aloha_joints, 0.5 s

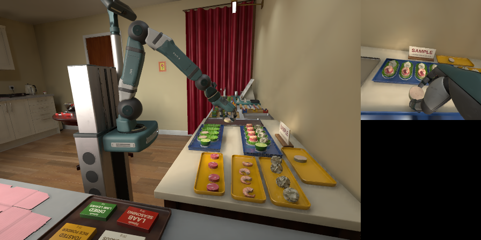R joints -10 6 129 8 51, 532 119 99, 10 49 -87, 86 -48 -18, 20, tips 16 21 124, 15 70 125, 6 43 69. Torso joints 519. Base. Camera 424 -799 314, -15 96 -23, 99 14 -4
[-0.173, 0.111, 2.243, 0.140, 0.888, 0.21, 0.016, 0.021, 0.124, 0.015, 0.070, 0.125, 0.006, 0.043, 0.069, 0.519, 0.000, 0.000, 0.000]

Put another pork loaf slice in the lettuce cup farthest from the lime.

[-0.427, 0.112, 2.304, 0.125, 0.954, 0.06, 0.016, 0.025, 0.124, 0.016, 0.067, 0.125, 0.006, 0.043, 0.070, 0.519, 0.000, 0.000, 0.000]
